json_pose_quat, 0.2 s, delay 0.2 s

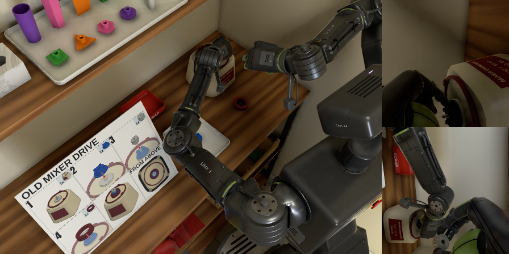R 393 -51 354, 44 -47 -76, 74 67 1, 17, tips 15 30 124, 24 62 125, 6 61 125, -10 43 56, -22 42 51. L 657 -101 146, 73 -7 -67, 9 100 -1, 19, tips 15 -23 125, 15 -71 126, 6 -44 74, -10 -40 66, -21 -39 60. Base. Camera -97 528 1144, 45 -32 -84, -56 -83 1
{"right": {"position": [0.393, -0.051, 0.354], "rotation": [0.318, 0.382, 0.857, -0.134], "gripper": 0.017, "thumb": [0.015, 0.030, 0.124], "index": [0.024, 0.062, 0.125], "middle": [0.006, 0.061, 0.125], "ring": [-0.010, 0.043, 0.056], "little": [-0.022, 0.042, 0.051]}, "left": {"position": [0.657, -0.101, 0.146], "rotation": [0.403, 0.040, 0.914, -0.020], "gripper": 0.019, "thumb": [0.015, -0.023, 0.125], "index": [0.015, -0.071, 0.126], "middle": [0.006, -0.044, 0.074], "ring": [-0.010, -0.040, 0.066], "little": [-0.021, -0.039, 0.060]}, "base": [0.000, 0.000, 0.000]}

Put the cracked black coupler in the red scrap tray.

{"right": {"position": [0.392, -0.051, 0.354], "gripper": 0.002, "thumb": [0.016, 0.041, 0.121], "index": [0.023, 0.055, 0.123], "middle": [0.006, 0.057, 0.123], "ring": [-0.010, 0.043, 0.055], "little": [-0.021, 0.041, 0.051]}, "left": {"gripper": 0.000, "thumb": [0.016, -0.040, 0.120], "index": [0.017, -0.054, 0.121], "middle": [0.006, -0.044, 0.071], "ring": [-0.010, -0.040, 0.063], "little": [-0.020, -0.039, 0.057]}}
